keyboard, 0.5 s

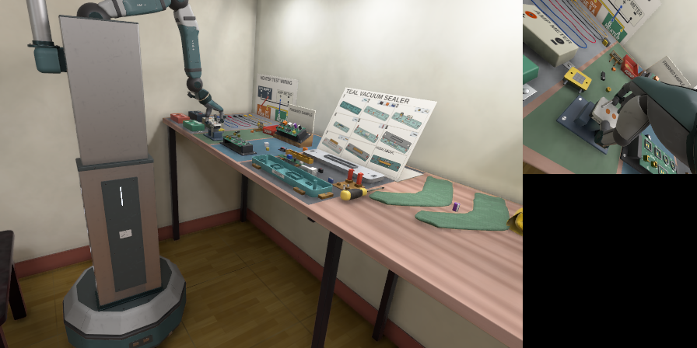R -217 361 1605, 0 100 0, 84 0 54, 22, tips 17 20 107, 17 72 108, 6 43 68. Base. Camera 428, 2 36 93, 100 -6 0

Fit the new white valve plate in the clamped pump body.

> z38 thumb -2 -28 19 index -1 34 17 middle 0 0 6
